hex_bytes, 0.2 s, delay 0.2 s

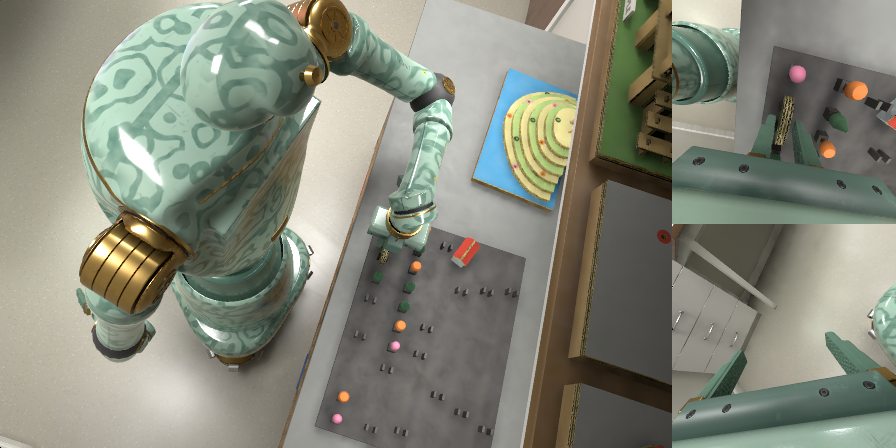R -447 1415 319, -57 53 63, 81 47 34, 110. L 231 1051 349, 0 100 -1, 95 0 -31, 25. Base. Camera 1945, 11 93 35, 99 -11 0

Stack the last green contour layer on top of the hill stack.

8008008008008008000008017FD7E6800800800E9C800800800
